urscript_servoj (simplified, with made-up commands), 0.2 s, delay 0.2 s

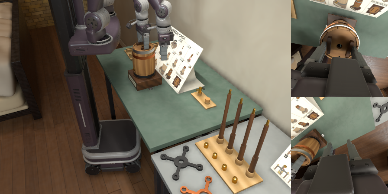R joints 21 9 28 106 0 37 -21, 379 -312 1099, 1 0 -100, 0 -100 0, 48. L joints -47 17 26 111 -1 26 69, 285 -51 1044, 0 1 -100, 36 -93 -1, 83. Torso joints 829. Base. Camera 264 -1421 1684, 1 80 -60, 100 -4 -4
right: servoj([0.3663, 0.1522, 0.4814, 1.8518, -0.0003, 0.6486, -0.3638])
right: rq_move(125)
left: servoj([-0.8216, 0.2952, 0.4616, 1.9353, -0.0145, 0.4554, 1.2017])
left: rq_move(31)
set_torso([0.829])
set_base([0.000, 0.000, 0.0000])

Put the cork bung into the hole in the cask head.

left: servoj([-0.8209, 0.2803, 0.4527, 1.9415, -0.0147, 0.4741, 1.2011])
left: rq_move(16)
set_base([0.000, 0.000, 0.0001])
